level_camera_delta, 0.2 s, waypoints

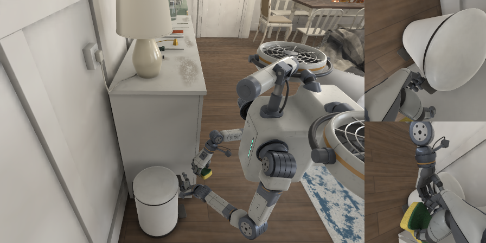R 127 962 825, 3 99 15, -73 12 -67, 42, tips 16 12 125, 21 70 126, 4 68 126, -13 64 123, -27 64 109. L 19 986 790, -34 4 94, 19 -98 11, 50, tips 15 -15 125, 21 -79 125, 4 -79 125, -12 -80 122, -27 -82 109. Camera 1360, 1 60 80, 100 -2 0

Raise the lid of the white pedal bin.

R500500500500500500485t499508500i500496500m500498499r500499499 L497468500500500500501t500500500i500500500m500500500
